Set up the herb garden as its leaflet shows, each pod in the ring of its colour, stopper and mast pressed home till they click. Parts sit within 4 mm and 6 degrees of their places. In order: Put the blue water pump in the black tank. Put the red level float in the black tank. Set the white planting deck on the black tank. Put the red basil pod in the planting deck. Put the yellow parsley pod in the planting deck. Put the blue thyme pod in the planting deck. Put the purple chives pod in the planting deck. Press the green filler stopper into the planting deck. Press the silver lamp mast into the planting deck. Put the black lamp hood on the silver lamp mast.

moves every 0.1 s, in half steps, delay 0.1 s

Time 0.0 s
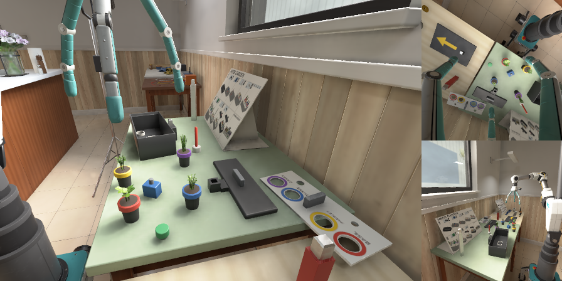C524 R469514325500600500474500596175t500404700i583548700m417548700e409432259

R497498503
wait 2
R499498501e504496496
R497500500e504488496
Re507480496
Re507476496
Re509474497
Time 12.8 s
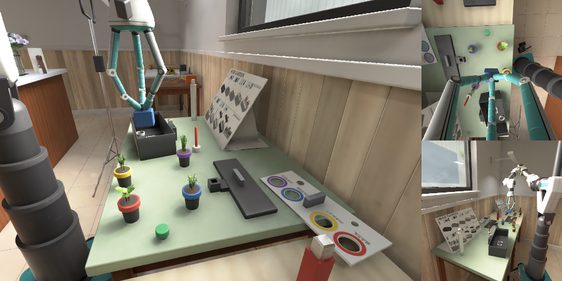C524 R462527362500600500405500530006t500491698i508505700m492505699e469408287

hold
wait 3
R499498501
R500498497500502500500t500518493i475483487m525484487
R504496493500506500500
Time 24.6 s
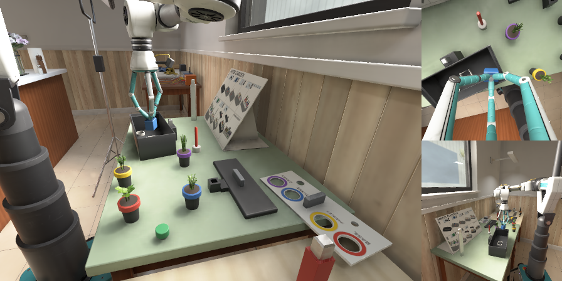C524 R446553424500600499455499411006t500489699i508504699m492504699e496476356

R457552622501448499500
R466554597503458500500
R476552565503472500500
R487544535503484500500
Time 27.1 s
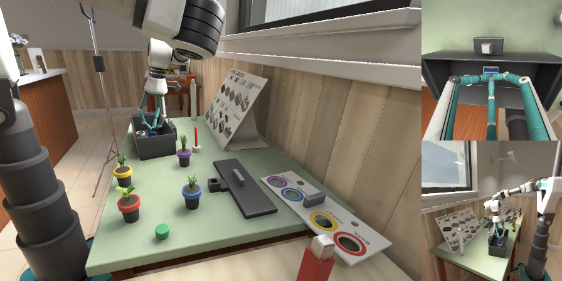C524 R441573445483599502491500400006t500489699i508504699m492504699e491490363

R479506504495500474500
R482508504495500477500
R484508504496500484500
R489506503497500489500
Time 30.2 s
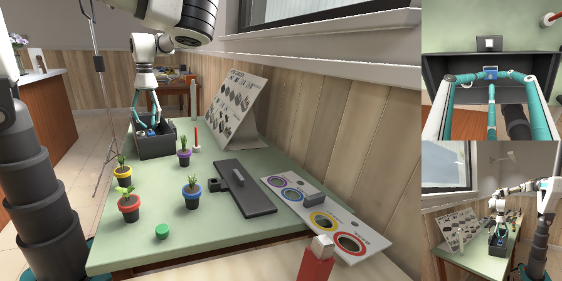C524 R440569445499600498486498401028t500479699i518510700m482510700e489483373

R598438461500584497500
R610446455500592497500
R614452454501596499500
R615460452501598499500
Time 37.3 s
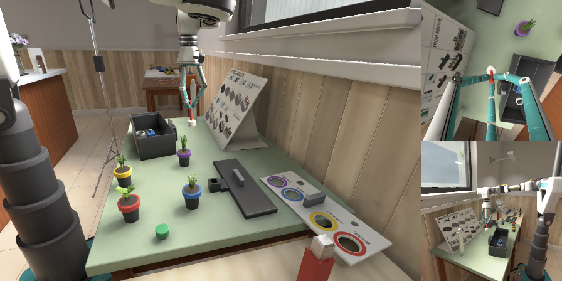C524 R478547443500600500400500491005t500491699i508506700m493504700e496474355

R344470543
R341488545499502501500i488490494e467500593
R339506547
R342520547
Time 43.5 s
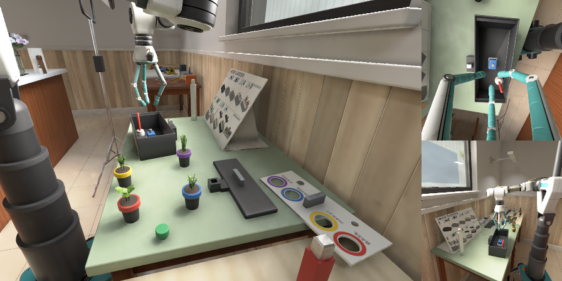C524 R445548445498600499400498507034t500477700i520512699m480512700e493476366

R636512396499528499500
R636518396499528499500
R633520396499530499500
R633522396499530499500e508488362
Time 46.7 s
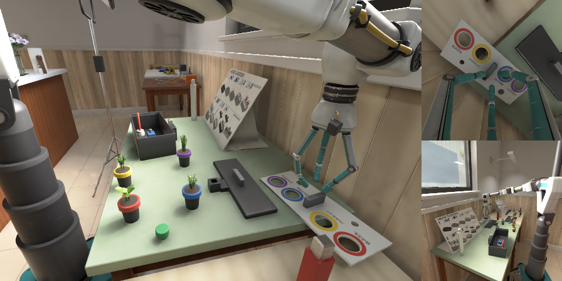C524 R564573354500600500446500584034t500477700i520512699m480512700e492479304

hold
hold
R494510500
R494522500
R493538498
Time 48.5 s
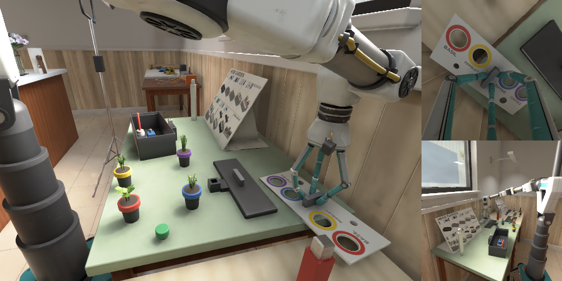C524 R564583354500600500446500584023t500479700i515509699m486508700e492482306

Ri496497500m505497500
Ri496497500m504497500
Ri496497500m504497500
Ri496497500m505497500
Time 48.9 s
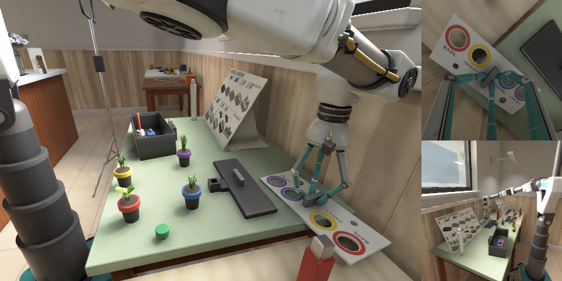C524 R564583354500600500446500584017t500479700i511507700m491505700e492482306

Ri496497500m505497500
Ri495497500m505497500
Ri495497500m501500500
Ri495496499
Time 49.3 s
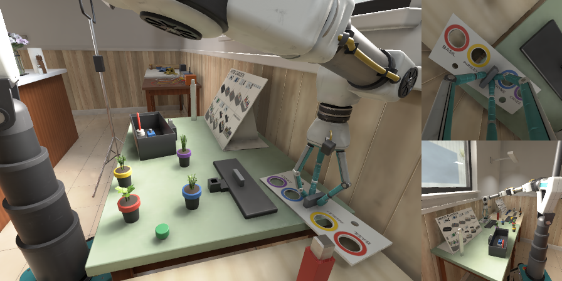C524 R564583354500600500446500584011t500478700i507505700m495503700e492482306

Rt500516495i482489491m519489490
Rt500531487i465479478m537479477
Rt500541481i454472466m549472465
R496482501i455473467
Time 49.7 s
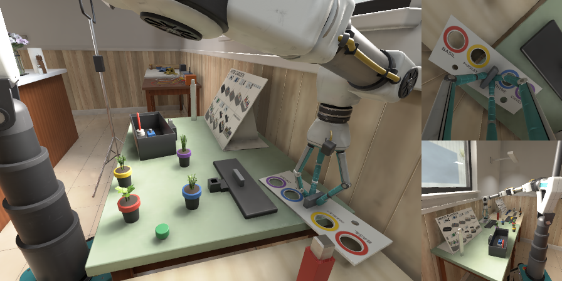C524 R564583353500600500446500584005t500482698i503504699m497502699e492482306

R494460503t500538483m547472466
R484426504500496500500
R469396511500488500500
R443378522500478500500
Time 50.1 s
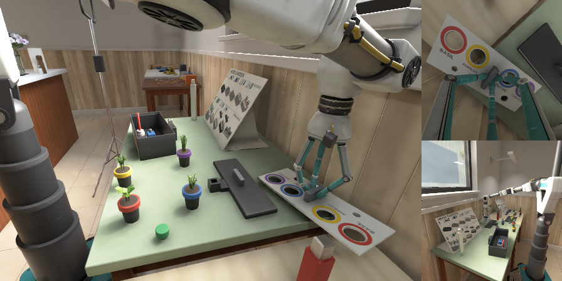C524 R562575354500600500445500583005t500483698i503504699m497503699e492478303

R416380534499464499500
R393394548499452499500
R379414559499442501500
R370432567499436501500
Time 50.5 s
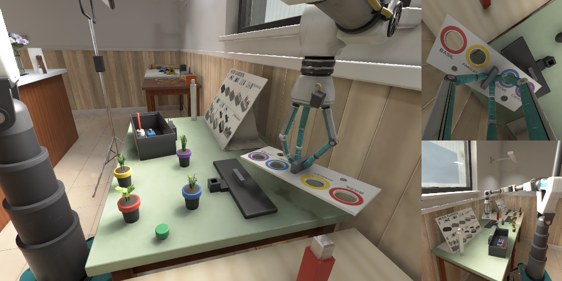C524 R551559359501600500430501572005t500483698i503504699m497503699e490472296

R366446574499430501500
R363456577499424501500
R363464580499420501500
R363472583497418503500e512494524
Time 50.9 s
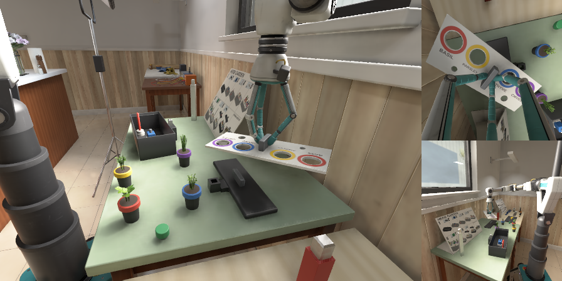C524 R530551371502600499409502540005t500483698i503504699m497503699e489469292

R363476585499416501500
R366480585499416501500
R367484587499414501500
R368488585497414503500
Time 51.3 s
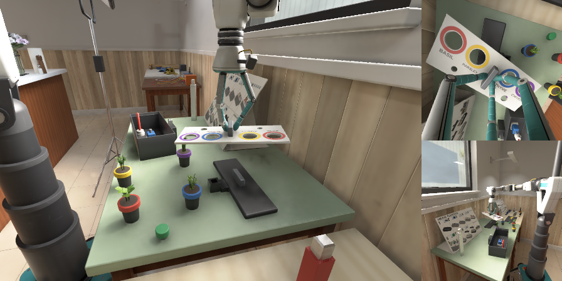C524 R509548384502600499400502496005t500483698i503504699m497503699e491469297

R371490585497414503500
R376492584499414501500
R377494583499416501500e521508591
R378496581499414501500e520504598
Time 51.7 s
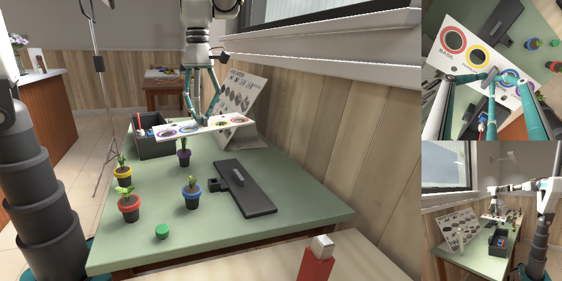C524 R490547398502600498413501450005t500483698i503504699m497503699e495470309

R380498583499414501500e517504604
R383498583499414501500e511508612
R384500581499414501500e505510615
R385502580499416501500e499510617
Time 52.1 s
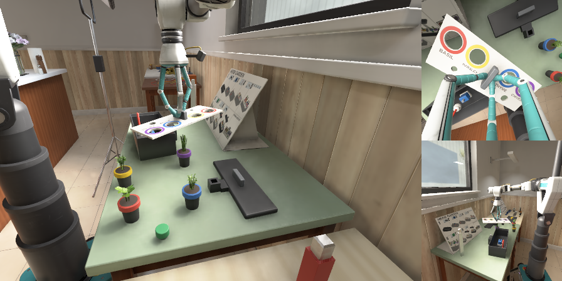C524 R469547413502600498450499413005t500483698i503504699m497503699e499472332

R388504580500416503500e492508619
R390504579497414503500
R391506577497414503500
R391506575499414501500
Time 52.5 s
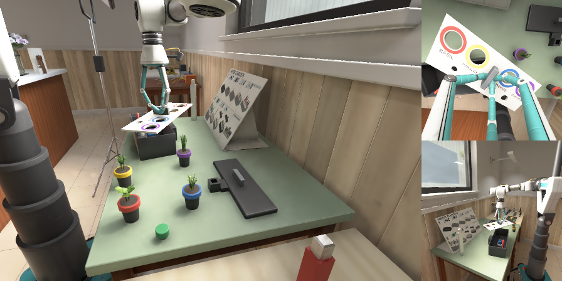C524 R454548424502600497489498401005t500483698i503504699m497503699e498473347

R394508575499416501500
R401510568500420503500
R411512561499428501500
R430514548500442503500
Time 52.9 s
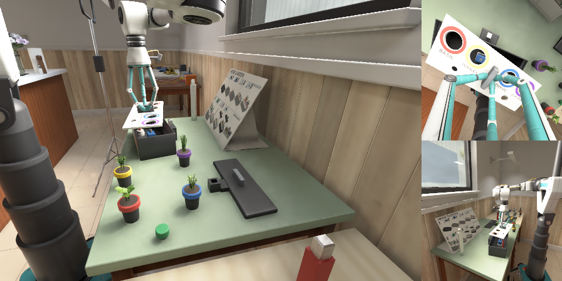C524 R438550435503600497534496406004t500483698i503504699m497503699e493474367

R449514533499458501500
R467512521501474501500
R481508510500486500500
hold
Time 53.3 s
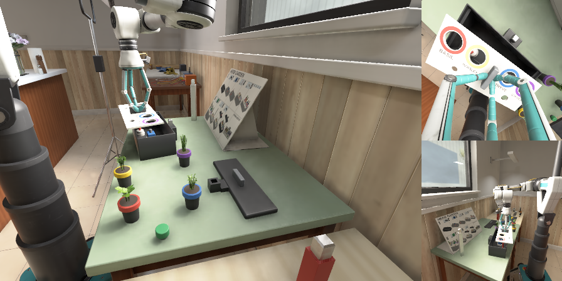C524 R430553441502600497556496417004t500483698i503504699m497503699e488475378

hold
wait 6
R500498500
hold
hold
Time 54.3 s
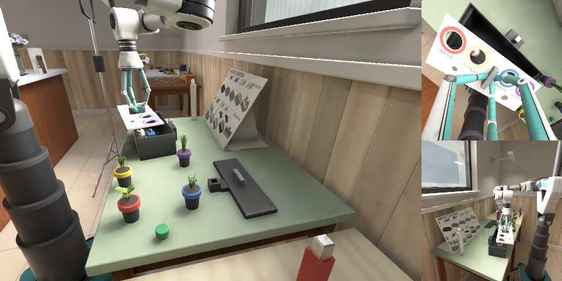C524 R430553441503600497556496417004t500483698i503504699m497503699e488475378

R497498500
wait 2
R500498503
R504498504499502499500
R514498509499506499500
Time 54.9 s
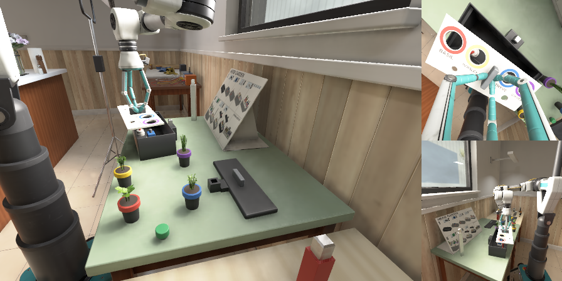C524 R430553441503600497556496417004t500483698i503504699m497503699e488476378

R521498510499508499500
R527500513499508499500
R529500513499508499500
R528502512499508499500
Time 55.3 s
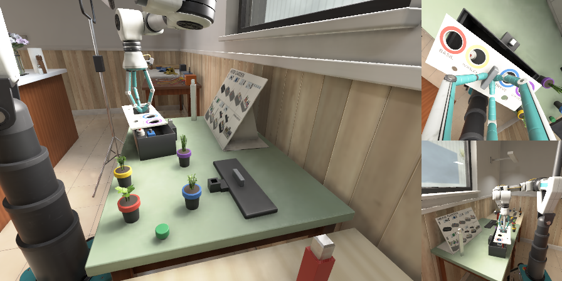C524 R434553443503600496553495415004t500483698i503504699m497503699e488475378

R524504510499508499500
R517506509
R508510506499504499500
R500514503499502496500
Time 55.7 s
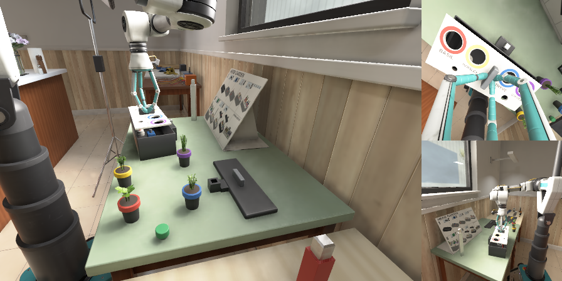C524 R438554444503600495550494413004t500483698i503504699m497503699e489475377

R496518501500500494500
R496520499500500492500
R499520499500500492500
R500520497
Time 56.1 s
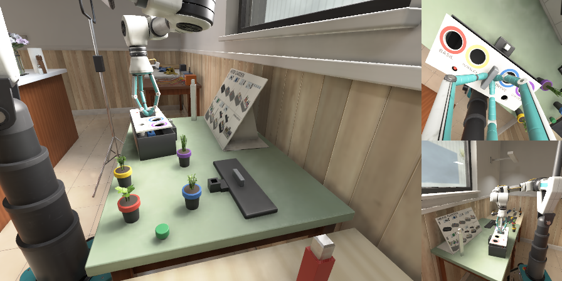C524 R438558444506600495549492413004t500483698i503504699m497503699e488476378

R500518500
R497514500
R494508503
R489504503
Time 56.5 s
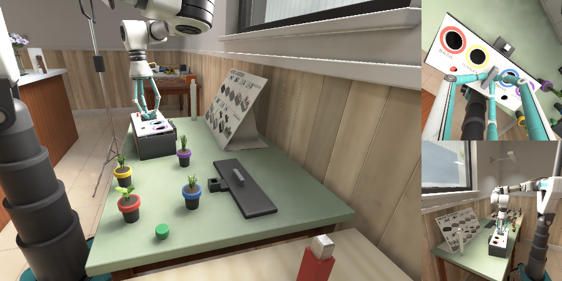C524 R439561444508600495549491413004t500483698i503504699m497503699e487478379

R486500505
R487502504500500503500
R493506501500500508500
R496510501500500511500t500536484
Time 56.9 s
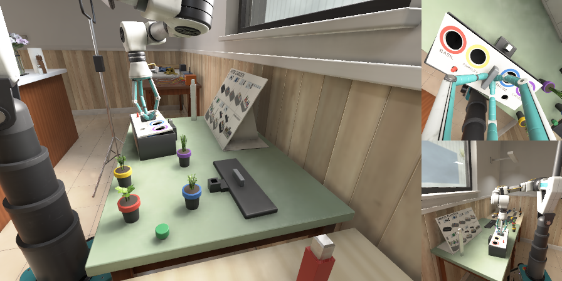C524 R438562445507600494549492413005t500484697i504504699m498504699e487478379

R497512500500498511500
R497512500500498508500
R499510499
hold
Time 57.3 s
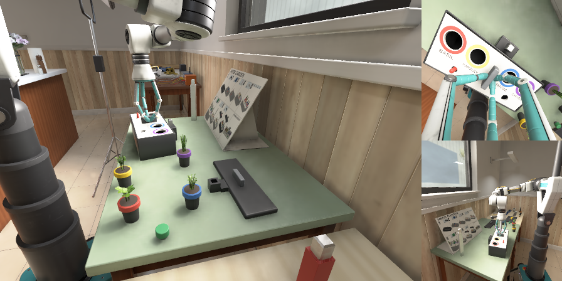C524 R439564445503600494549494413005t500484697i504504699m497503699e488480377

hold
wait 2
Rt500519493i476485487m526484486
R496496499t500501500i500500501m500500501
Rt500499500i501500500m499500500
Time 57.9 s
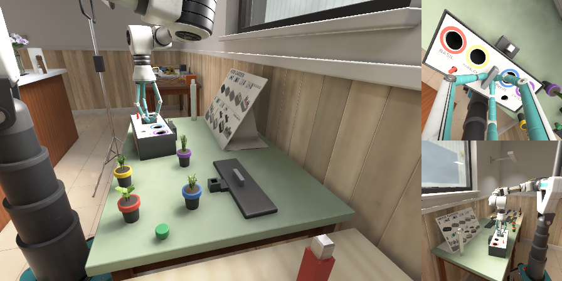C524 R439564445502600495550494413007t500482698i505505700m497504700e488481377

Rt500499500i500500499m499500500
Rt500499500i501500499m499500499
Rt500498499m498501499
Rt500492501i508504500m491504500
Rt500491501i512505500m485507500
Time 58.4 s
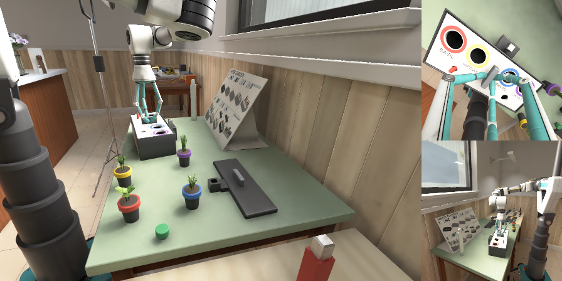C524 R439564444502600494550494413013t500479697i507506699m494506699e488481376

Rt500495501m489505500
R497486500t500496501i508503500m492504500
R499464499t500491501i509505500m492504500
R502436484500504500500t500486500i512507500m488506500
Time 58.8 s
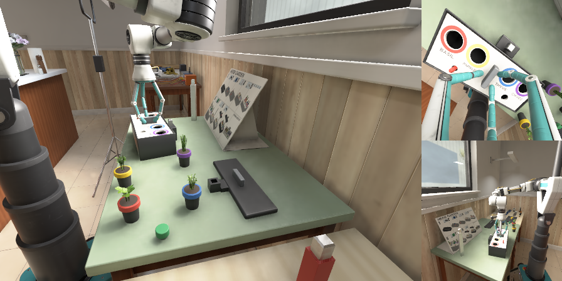C524 R439563444502600494550494413040t500469699i520512700m479512700e488481376

R509412461500508500500t500488500i511506500m489506500
R518404427500514500500t500495500
R529406394501518499500t500501500
R535420372501522499500t500503500
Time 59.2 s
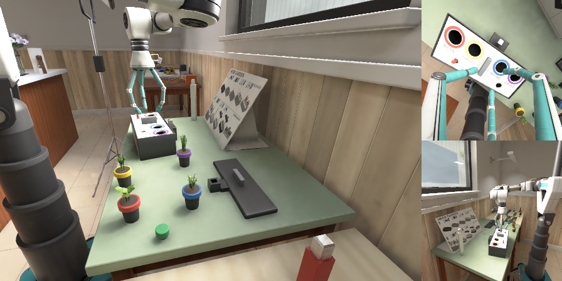C524 R441551438502600495546495411066t500456700i532519700m467519699e491475372

R539432356501524499500t500504500
R541442349500526500500t500503500
R542450348500528500500t500502500e521468329
R541456347500528500500e510468315
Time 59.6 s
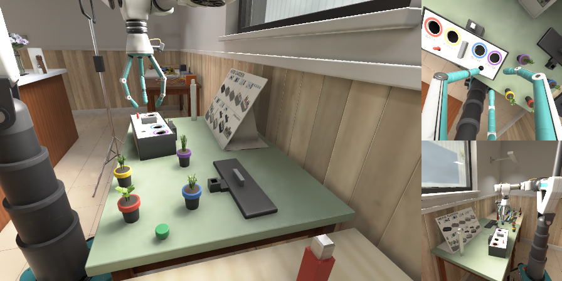C524 R448539412502600497532497405064t500461699i533519699m467519699e499468343

R542460345499528499500
R541462344499528499500
R541466344499528499500
R539468342500528500500
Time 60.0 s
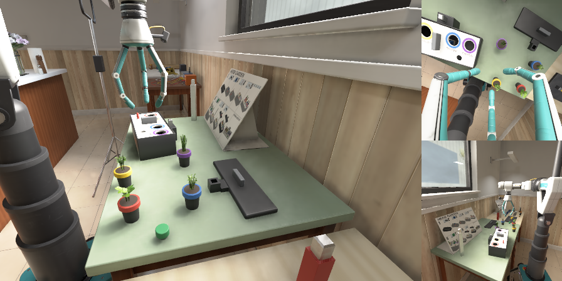C524 R455533387502600497517497401064t500461700i533519699m467519699e497463312

R541472344500528500500
R542472342500528500500
R542476342500528500500
R542476342500530500500
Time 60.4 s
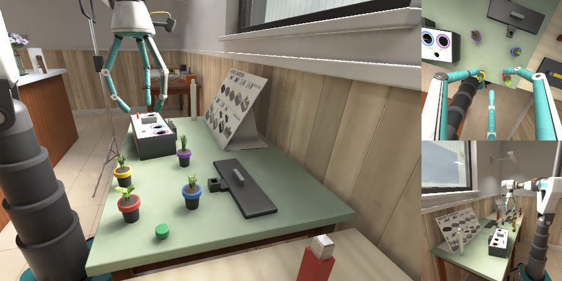C524 R463529362501600498501498400064t500461700i533519699m467519699e480461278

R539478342500530500500
R541480341500530500500
R541482341500528500500e297492371
R541484341500528500500e302496399
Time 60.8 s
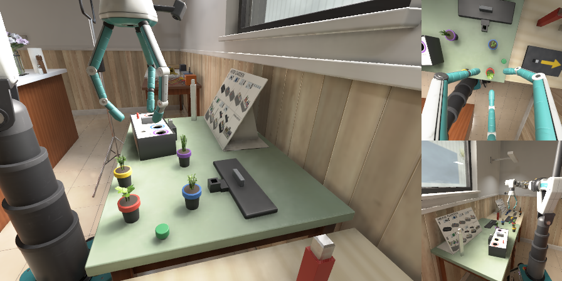C524 R469527340500600499487499401064t500461700i533519699m467519699e459459257

R541488341500528500500e313506422
R542492342500528500500
R542496342499528499500
R539500354499528499500e379500475
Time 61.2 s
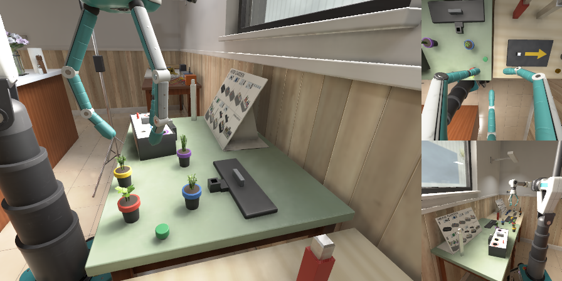C524 R476525312500600500470500405064t500461700i533519699m467519699e423459241

R533504370499524499500e404504484
R526508397500520500500
R518512427500514500500
R512512455
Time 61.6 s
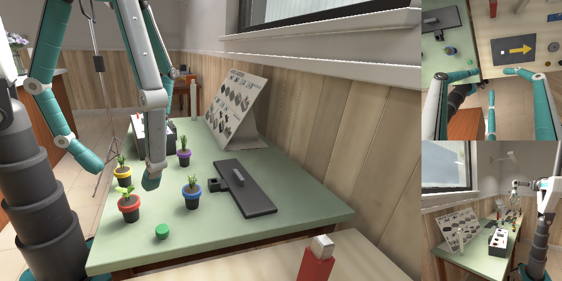C524 R481526293500600501459501409064t500461700i533519699m467519699e411459239

R506508477499504499500
R502502493
hold
hold
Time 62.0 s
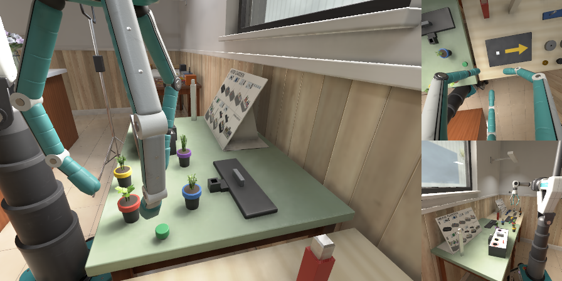C524 R482527290500600500458500409064t500461700i533519699m467519699e409459239

hold
hold
R500498506
R501496507
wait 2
R500498503
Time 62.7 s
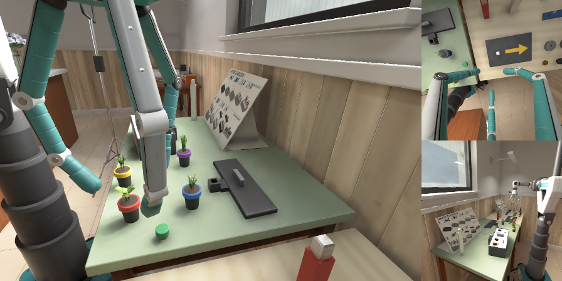C524 R482527291500600500458500409064t500461700i533519699m467519699e409459239

hold
hold
B500503500
B501513500
B503527501
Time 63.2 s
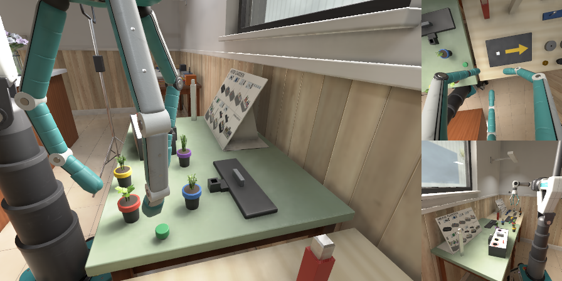C524 R482528291500600501458501409064t500461700i533519699m467519699e409459241

B504541502
B505552502
B505560502
B506564502
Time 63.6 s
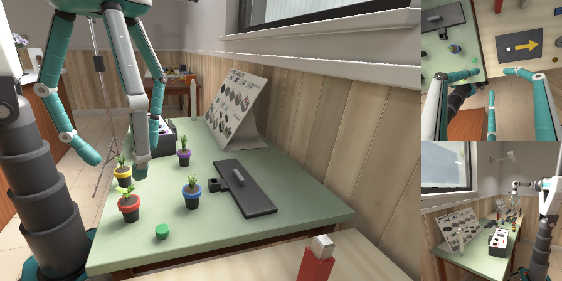C524 R474528307500600500458500409064t500461700i533519699m467519699e403459252

B506564502
B506561502
B505554501
B504545501
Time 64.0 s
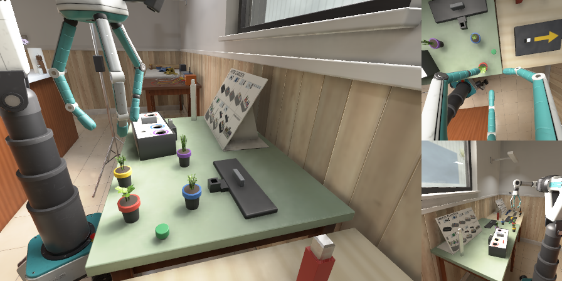C524 R460527332500600500459500409064t500461700i533519699m467519699e390459276

B503534501
B502520501
hold
hold
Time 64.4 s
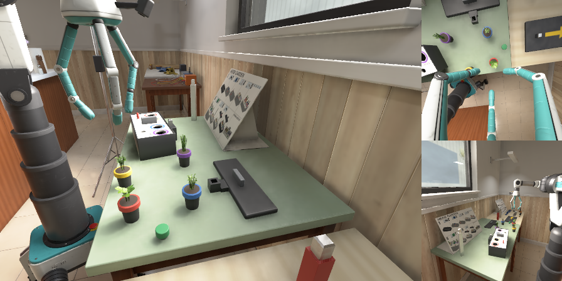C524 R454527343500600500459500409064t500461700i533519699m467519699e382459289

hold
hold
hold
hold
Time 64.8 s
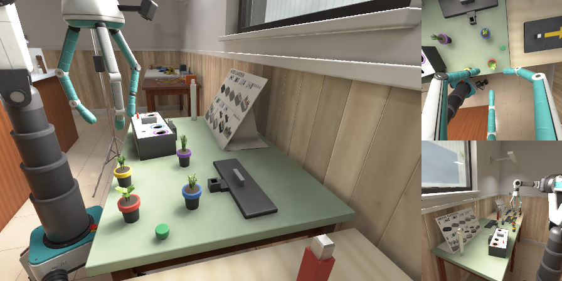C524 R456528340500600501459501409064t500461700i533519699m467519699e383459288

R496494507 B500500500
hold
hold
hold
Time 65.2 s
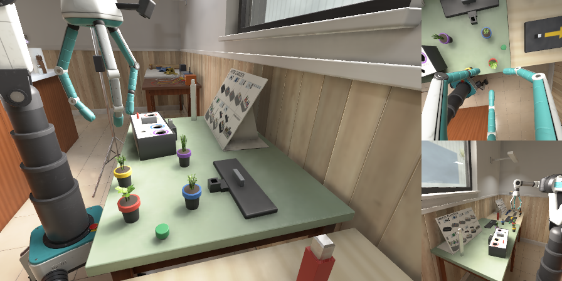C524 R455527341500600500459500409064t500461700i533519699m467519699e383459289

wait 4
R499498501
hold
hold
R500516500
